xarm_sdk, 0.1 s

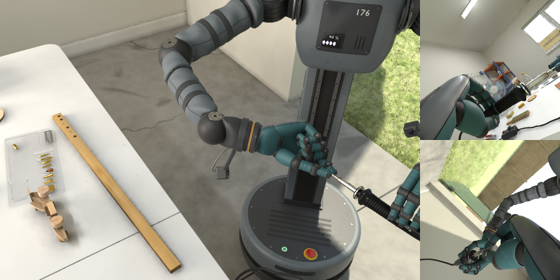R 492 -21 212, 59 80 1, -79 59 -17, 0, tips 15 41 124, 16 56 126, 7 45 63, -10 42 57, -22 41 51. L 576 96 219, 69 -44 -58, -45 37 -82, 15, tips 15 -31 124, 21 -61 125, 4 -61 126, -12 -60 121, -28 -57 109. Camera 1064 -104 771, -73 -17 -67, -22 98 0
right.set_servo_cartesian([492.0, -20.5, 212.0, -87.4, 80.1, -33.9])
right.set_gripper_position(0)
right.move_thumb(14.6, 40.8, 124.5)
right.move_index(16.0, 55.7, 125.7)
right.move_middle(6.6, 44.8, 63.1)
right.move_ring(-10.2, 41.7, 56.7)
right.move_little(-21.6, 41.4, 50.8)
left.set_servo_cartesian([575.9, 95.5, 218.6, -125.2, 3.3, -124.6])
left.set_gripper_position(136)
left.move_thumb(14.8, -30.5, 123.9)
left.move_index(21.1, -60.9, 125.3)
left.move_middle(4.4, -60.9, 125.7)
left.move_ring(-12.2, -60.2, 121.5)
left.move_little(-27.7, -57.4, 109.3)

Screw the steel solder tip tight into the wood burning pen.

right.set_servo_cartesian([491.0, -19.9, 212.6, 85.4, 80.3, 139.3])
right.move_thumb(15.8, 50.1, 121.5)
right.move_index(17.2, 47.5, 123.0)
right.move_middle(6.6, 45.0, 62.9)
right.move_ring(-10.6, 42.0, 56.4)
right.move_little(-20.9, 40.8, 51.1)
left.set_servo_cartesian([575.6, 95.6, 219.0, -125.1, 3.2, -124.6])
left.set_gripper_position(7)
left.move_thumb(17.6, -50.6, 117.0)
left.move_index(20.3, -50.2, 121.7)
left.move_middle(4.6, -55.0, 123.4)
left.move_ring(-12.1, -58.2, 120.7)
